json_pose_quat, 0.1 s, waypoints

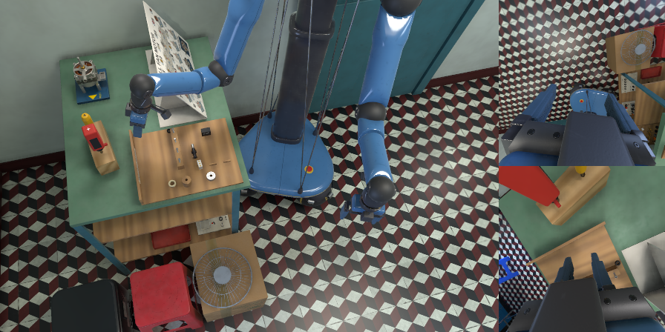R 407 -557 164, 12 -22 -97, -99 -10 -10, 36. L 595 231 130, 0 0 -100, 0 -100 0, 94. Base. Camera 1103 -108 1356, -46 -3 -89, -15 99 4
{"right": {"position": [0.407, -0.557, 0.164], "rotation": [0.042, 0.732, -0.670, 0.118], "gripper": 0.036}, "left": {"position": [0.595, 0.231, 0.130], "rotation": [0.000, -1.000, 0.000, 0.000], "gripper": 0.094}, "base": [0.000, 0.000, 0.000]}

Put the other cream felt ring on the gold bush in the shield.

{"right": {"position": [0.455, -0.507, 0.130], "rotation": [0.035, 0.735, -0.669, 0.102]}, "left": {"position": [0.594, 0.231, 0.129]}}
